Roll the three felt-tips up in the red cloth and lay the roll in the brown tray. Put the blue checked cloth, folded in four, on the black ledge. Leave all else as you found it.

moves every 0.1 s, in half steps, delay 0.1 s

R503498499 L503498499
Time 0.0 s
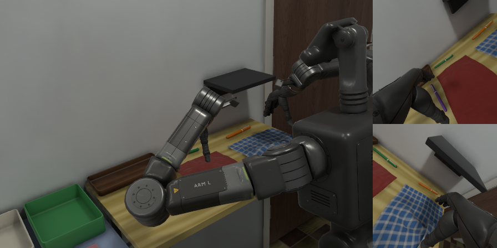C524 R574639553500600500449500586096t515488623i521606624m504606625r487607622l472604602e657601568 L499638501500600500551500414096t515512623i521394624m504394625r487393622l472396602e468629426

B498504501
B491513503
B483525506
B475536509
B471544511
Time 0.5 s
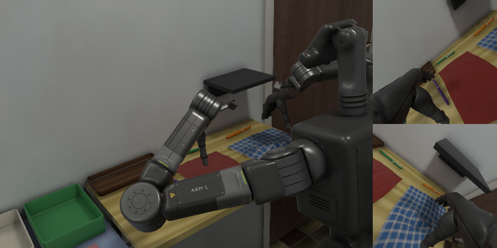C524 R570640545500600499448501585096t515488623i521606624m504606625r487607622l472604602e654601562 L495638493500600500552500415096t515512623i521394624m504394625r487393622l472396602e466629419

B468548512
B469547511
L502498504 B472542510
B477534508
B484523506
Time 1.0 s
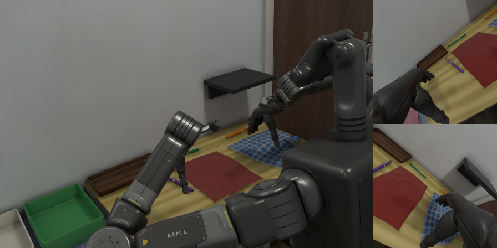C524 R553639516501600500444500583096t515488623i521606624m504606625r487607622l472604602e636601538 L480639460500600500556500417096t515512623i521394624m504394625r487393622l472396602e455629387

B493510503
hold
hold
R499500502
hold
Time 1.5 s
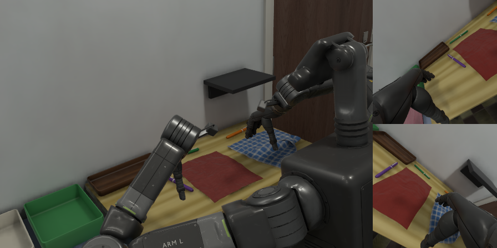C524 R551640512500600499444501583096t515488623i521606624m504606625r487607622l472604602e633601532 L479638456500600500556500417096t515512623i521394624m504394625r487393622l472396602e452629380

hold
hold
hold
hold
R503498499
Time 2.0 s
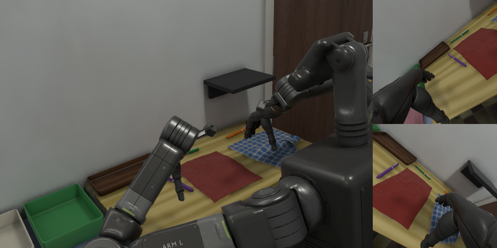C524 R550639511500600500444500583096t515488623i521606624m504606625r487607622l472604602e632601532 L478638455500600500556500417096t515512623i521394624m504394625r487393622l472396602e452629379

Li499500500m500513500r500505501
Li497500500m500539491r500528499l501515506
Li495500500m501556468r501560478l505546502
Li495500500m502546454r502558452l507563477
Lm502522460r504533448l506547454
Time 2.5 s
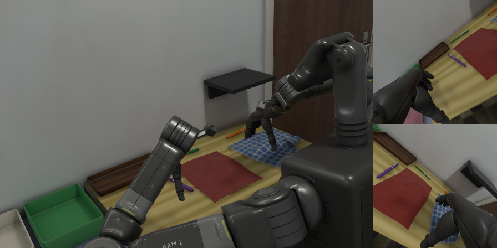C524 R550639511500600500444500583096t515488623i521606624m504606625r487607622l472604602e632601532 L478638455500600500556500417077t515512623i517395624m505444605r486441611l474429608e452629379

Ll503518458
Ll500500480
Ll501500496
Lr500500499l501500498
hold
Ri499500500m500493500r500499500 Ll500499498
Ri497500500m500467494r500480501l501492504
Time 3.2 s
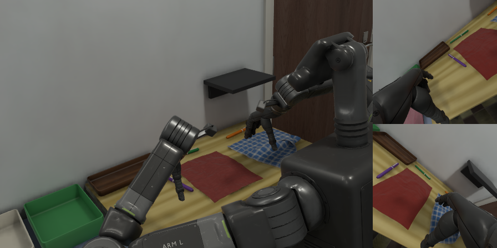C524 R550639511500600500444500583096t515488623i521606624m504606625r487607622l472604602e632601532 L478638455500600500556500417072t515512623i515395624m506456575r490460567l479462561e452629379

Ri495500500m501445473r501448487l503463506
Ri495500500m502449457r502438457l507439486
Rm502472461r502459447l506447460
Rm501492478r502486461l505474456
Rm500498492r501498487
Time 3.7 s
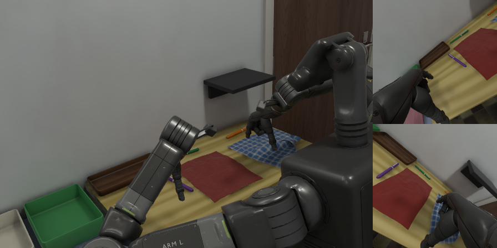C524 R550639511500600500444500583072t515488623i515605624m506545585r489541583l478543589e632601532 L478638455500600500556500417072t515512623i515395624m506456575r490460566l479461560e452629379

Rm500500495r500500498
Rr500500498
Rr500501497l500500498
Rr500500498
Rr500500499l500500498
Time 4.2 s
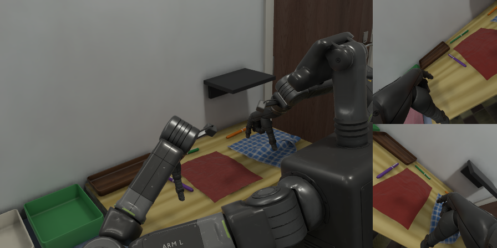C524 R550639511500600500444500583072t515488623i515605624m506544575r490540567l479539562e632601532 L478638455500600500556500417072t515512623i515395624m506456575r490460566l479461560e452629379

Rr500500499l500500498
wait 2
R485504509t500503501i500491502 L504504517500518500500t500497501i500509502
R467508522500502500500t500509502i500486502 L504512535500536500500t500491502i500514502
R447514533500504500500t500511501i500484497 L505518545500546500500t500489501i500516497
R432516540500504500500t500511500i500488492 L505518548502548501500t500489500i500512492
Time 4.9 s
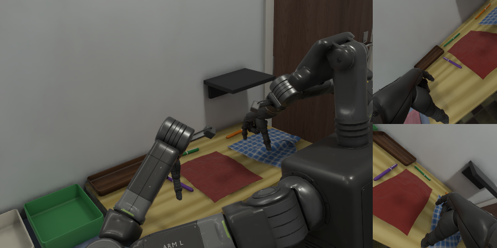C524 R547640513501600500444501583065t515491624i515597625m506544575r490540566l479539560e629602532 L478640459500600500545500411065t515509624i515403625m506456575r490460566l479461560e452631379

R427518544502504501500t500509498i500489486 L505518548502550501500t500491498i500511486
R426518546502506501500t500509493i501489486e446508499 L507518549500550500500t500491493i501511486
R426520546501506503500t500512485i501491491e444506496 L507518549500550500500t500488485i501509491
R426518546501506503500t501511485i501497496 L507518549503550499500t501489485i501503496
R428518547502504501500t500510489i500499499 L506518546503550499500t500490489i500501499
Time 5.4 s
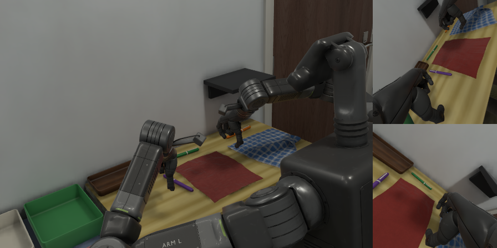C524 R525646527501600499449501586033t516512614i516575608m506544575r490540566l479539560e615604532 L479646473500600499496499400033t516488614i516425608m506456575r490460566l479461560e453636386

R426518546502504501500t499504501i501494498m500500498r500500499l500500499 L505518548500550500500t499496501i501506498m500500499r500500499l500500499
R426518546501504503500t499497501i500499500m500500499r499500500 L507516549502550501500t499503501i500501500m500501500
R426518546501506503500t500501498r500500501 L507516549502550501500t500499498
R425518548502506501500t501507496i501495498m500500499r500500499l501500499e430508475 L507518549502550501500t501493496i501505498m500500498r500500499l500500499
R425520545502504501500t501499498i500501500m500500501r500500501l501500500e426508470 L506518551502550501500t500501498i500499500m500499500r500500501l501500500
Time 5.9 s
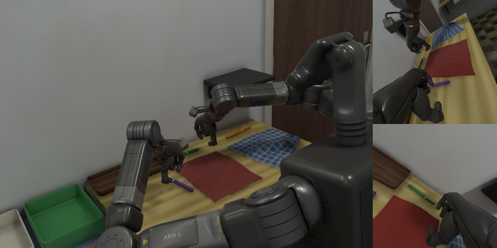C524 R505652539501600499452501588027t516517608i516573608m506544574r490540566l478539559e598608528 L480651487500600500452500412026t516483608i516427608m506457574r490460565l478461559e455641399

R429522543502504501500t501501499e429514467 L507524556500546500500t501499499r500500501
R437528541t500499499r500500501l500500501e432520465 L509530560500538500500t500501499m500500501l500500501
R451526533 L507528556502524501500
R468520520 L505522541
R485510509502500504500 L505514522
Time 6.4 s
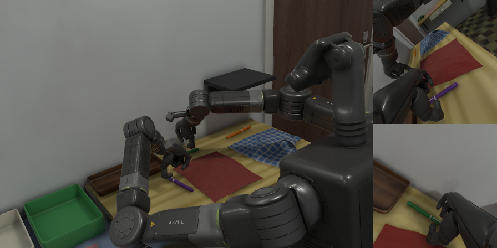C524 R488659550501600499454501589025t516519606i516574608m506544575r490540566l479539560e580612520 L481659502501600500426501433025t516481606i516426607m506456574r490460566l478461560e461642417

hold
hold
hold
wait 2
R504496498 L503496499
L504494500
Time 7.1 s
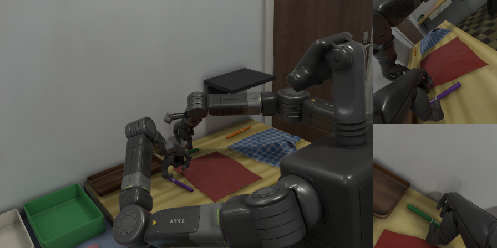C524 R487660550500600500454500589025t516519606i516574608m506544575r490540566l479539560e578613519 L482660504500600500426501432025t516481606i516426607m506456574r490460566l478461560e462643419

hold
R503496499
hold
hold
R501512498t501504500i501495500 L497512498t501496500i501505500
R500526500 L490528496499498502500
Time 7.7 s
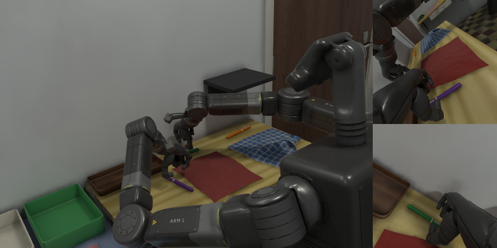C524 R487660550500600500454500589025t516519606i516574608m506544575r490540566l479539560e578613519 L482660504500600500426501432025t516481606i516426607m506456574r490460566l478461560e462643419

R500536500i500495500 L492536497i501505500
R500534500i500495500 L498534499i500505500
R503528499t500503500i500495500 L501528498t500497500i500505500
R506518499i501495500 L503518499i500505500
R506510499t500503500i501495500 L503510499t500497500i500505500
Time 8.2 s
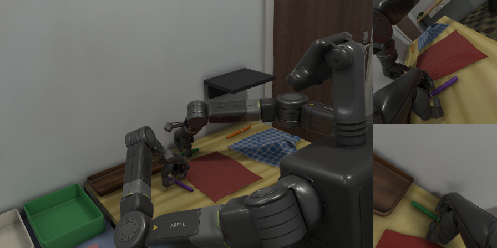C524 R486668550500600500454500589016t517524606i517566608m506544575r490540566l479539560e578618518 L480668503500600500427500432016t517476606i517434608m506456574r490460566l478461560e462646417

R503506499t500503500i500495500 L503506499t501497500i501505500
Rt500504500i500495500 Lt501496500i501505500
R503500499t500504500i500495500 L503500499t500496500i500505500
Rt501504500i501495500 Lt500496500i500505500
Rt501504500i501495500 Lt500496500i501505500
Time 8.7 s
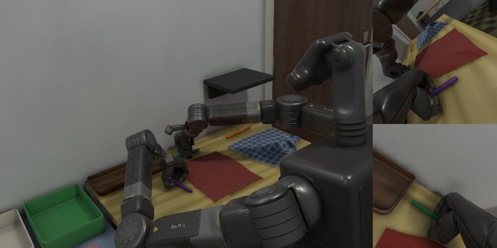C524 R487670550500600500454500589007t517530606i518559608m506544574r490540566l479539560e578619518 L480670503500600500427500432007t518470606i518441608m506456574r490460566l478461560e463647417

R503498499t500499500i500499499 Lt500500499i500501499
Rt500501499i500497498m500500499r500500498l500500499 Lt500498498i500503498m500500498r500500498l501500498
Rt500504497i501495496m500500497r500500497l501500497 Lt501495497i501505496m500500497r500500497
Rt500506497r500500497 Lm500500497l501500497
R503496499t500506498i501494498m500500497r500500497l501501497 Lt500495498i501507497m500500497r500500497l501500497
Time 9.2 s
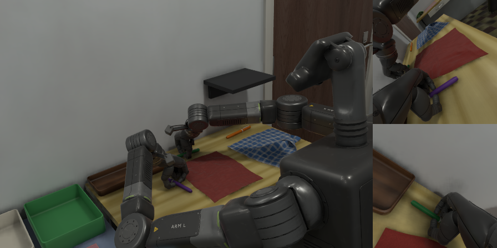C524 R487671550500600500454500589004t518531606i519557607m506544573r490540565l479539559e578619518 L480670503500600500427500432004t518468606i518443607m506456572r490460565l479461558e463647417

R503488499m500500497r500500497l501500497 L503490499m500500497r500500497
R503478499i501493497m500500497r500500497l500500498 L503478499m500500497r500500497l500500498
R503460499m500500497r500500497l500500498 L501460498m500500497r500500497l500500498
R507450493e502470501 L500448496500496500500
R524452470m500500497r500501497l500501498 L494448491497480501500m500500497r500499497l500499498
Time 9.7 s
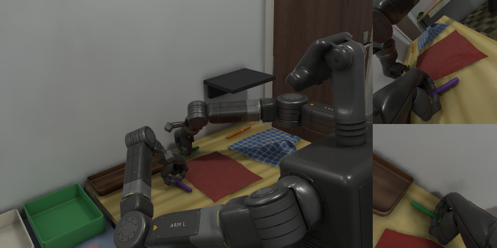C524 R487666550500600500454500589002t517533606i518557608m506544568r490540560l479539555e578617519 L480666503500600500427500432002t518467606i518443608m507456568r490460560l479461555e462646418

R544464445500496500500t501505497i502492496m500500497l500501498 L485456483494464501500
R558482430498494499500 L479470480492456502500m500500497l500499498
R562492423498494499500m500500497r500501498l500501499e553494528 L479480480492454502500m500499498r499499498
R564498420498494499500e549494524 L478484479492452502500
R564500420e545496519 L478484479492452502500
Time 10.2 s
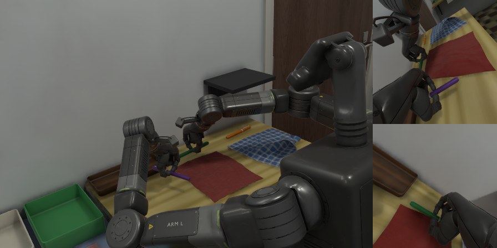C524 R497659536500600500451500587002t518533607i520556608m506544564r490541557l478541552e589612525 L476657499500600495451495413002t518466606i518443608m507456564r490459557l479460552e459641413

R562504423500496500500m500501499r499502499l500501499e534500514 L478484479491452504500r500498499l500499499
R555514431498494499500e529506511 L478488479489452503500
R538534455 L478486479492452502500
R517548480 L478484479492452502500
R506548494 L478486479492452502500
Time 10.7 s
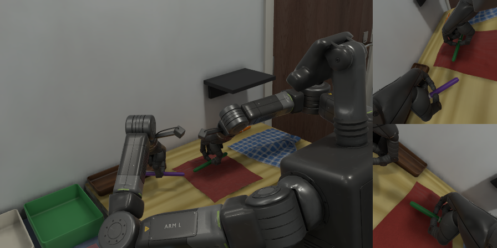C524 R511662519500600500448500585002t518533607i520556608m506545562r490543556l478542551e598613529 L469653493502599487494487401002t518466606i518443608m507455563r490457556l478458551e456638408

R501532498 L475484480492452502500
L478484479492454502500
R503502499 L482488479492460502500
L490492489494476501500
R503502499 L499496497497492501500
